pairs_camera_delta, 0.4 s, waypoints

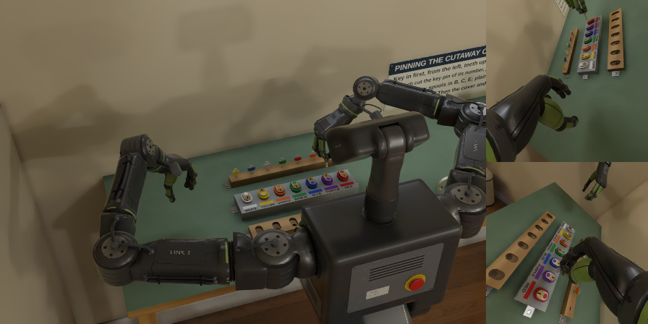R 243 -19 1711, 1 79 62, -95 19 -23, 0, tips 15 41 124, 23 54 125, 5 53 125, -10 42 56, -22 42 51. L -165 77 1584, 4 79 61, -61 51 -61, 50, tips 15 -15 125, 24 -79 125, 6 -80 126, -10 -40 66, -21 -39 59. Base. Camera 1998, -4 -78 -63

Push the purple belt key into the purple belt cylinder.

R: position x=+1 y=+2 z=+14 rotation rx=-2.9 ry=+0.3 rz=-1.6 grip=+1 thumb thumb_x=+1 thumb_y=+18 thumb_z=-7 index index_x=-2 index_y=-10 index_z=-4 middle middle_x=+0 middle_y=-8 middle_z=-4 ring ring_x=+0 ring_y=+1 ring_z=-1 little little_x=+1 little_y=-2 little_z=+1 | L: position x=+0 y=+0 z=+1 rotation rx=+0.1 ry=+0.0 rz=+0.0 grip=-1 thumb thumb_x=+0 thumb_y=-1 thumb_z=+0 index index_x=+0 index_y=+0 index_z=+0 ring ring_x=+0 ring_y=+0 ring_z=-1 little little_x=+0 little_y=+0 little_z=+0 | base forward=+0 left=+0 turn_left=+0.0
